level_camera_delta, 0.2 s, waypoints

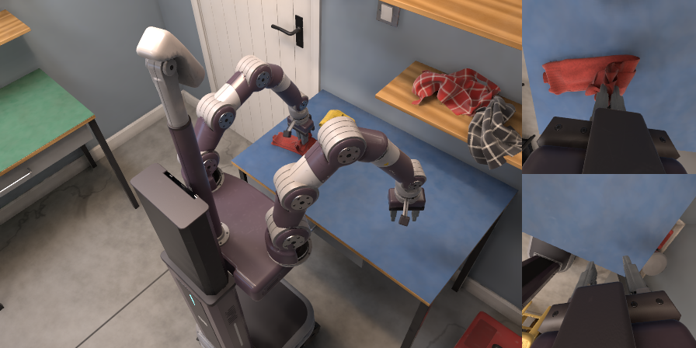R 328 1115 749, 9 99 10, 99 -8 -10, 50. L 54 1232 1211, 9 99 10, 70 1 -72, 8. Base. Camera 2066, -7 76 65, 100 9 0

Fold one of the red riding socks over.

R500500500 L498504503499497499499 B500500500
